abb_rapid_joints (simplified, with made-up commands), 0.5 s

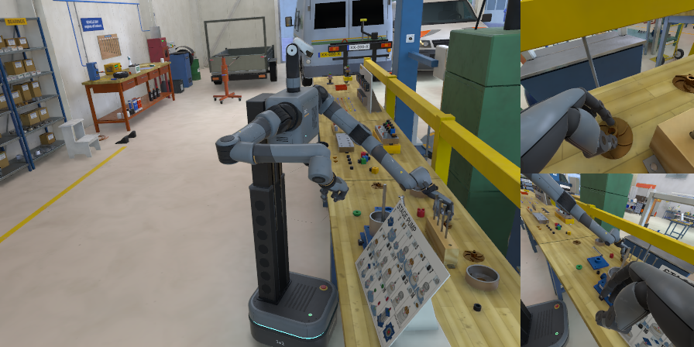R joints -39 75 35 119 123 -78 -36, 332 -381 283, -32 27 -91, 64 77 0, 24, tips 17 26 124, 25 67 125, 6 67 125, -13 40 66. L joints 48 14 -65 39 29 -27 84, 725 56 25, 7 -43 -90, -95 -30 7, 6, tips 16 -30 124, 25 -62 125, 6 -44 70, -13 -40 62. Torso joints 801. Base. Camera 701 -1641 933, -43 82 -38, 90 43 -7
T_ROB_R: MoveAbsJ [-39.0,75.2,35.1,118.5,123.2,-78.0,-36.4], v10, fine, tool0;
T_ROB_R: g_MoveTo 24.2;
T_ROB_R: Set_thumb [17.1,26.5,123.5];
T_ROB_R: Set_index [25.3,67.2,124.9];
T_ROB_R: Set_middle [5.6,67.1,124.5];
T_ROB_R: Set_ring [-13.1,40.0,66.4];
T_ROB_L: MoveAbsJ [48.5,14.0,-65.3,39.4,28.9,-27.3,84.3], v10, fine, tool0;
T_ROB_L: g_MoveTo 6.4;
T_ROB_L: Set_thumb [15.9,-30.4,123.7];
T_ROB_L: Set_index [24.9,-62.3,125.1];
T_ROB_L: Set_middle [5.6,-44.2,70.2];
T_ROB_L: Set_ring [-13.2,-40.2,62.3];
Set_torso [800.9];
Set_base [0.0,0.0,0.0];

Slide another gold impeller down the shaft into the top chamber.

T_ROB_R: MoveAbsJ [-39.0,75.2,35.4,118.5,123.4,-78.2,-36.3], v10, fine, tool0;
T_ROB_R: g_MoveTo 24.3;
T_ROB_R: Set_thumb [17.1,26.4,123.5];
T_ROB_R: Set_index [25.1,68.0,124.8];
T_ROB_R: Set_middle [5.6,67.7,124.5];
T_ROB_R: Set_ring [-13.1,40.0,66.5];
T_ROB_L: MoveAbsJ [48.5,20.9,-65.3,52.4,28.6,-34.1,87.2], v150, fine, tool0;
T_ROB_L: g_MoveTo 0.0;
T_ROB_L: Set_thumb [17.7,-39.0,121.7];
T_ROB_L: Set_index [24.0,-53.2,122.3];
T_ROB_L: Set_middle [5.6,-44.2,65.5];
T_ROB_L: Set_ring [-13.2,-41.2,57.8];
Set_torso [799.1];
